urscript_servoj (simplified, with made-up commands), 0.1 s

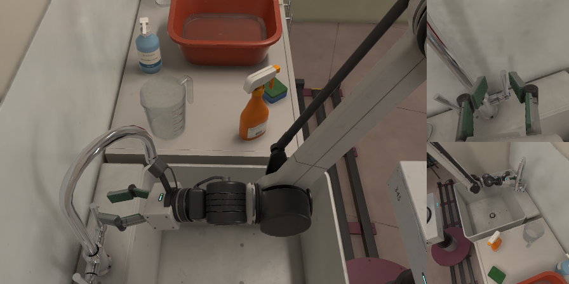R joints -1 39 158 -25 21 33, 798 -19 1015, 94 -13 -32, -17 -98 -11, 40. Torso joints 360. Camera 584 373 1734, 1 -62 -79, -100 -1 0
servoj([-0.0246, 0.6865, 2.7648, -0.4437, 0.3677, 0.5828])
rq_move(175)
set_torso([0.360])

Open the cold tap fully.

servoj([-0.0043, 0.7613, 2.7227, -0.3890, 0.3610, 0.5253])
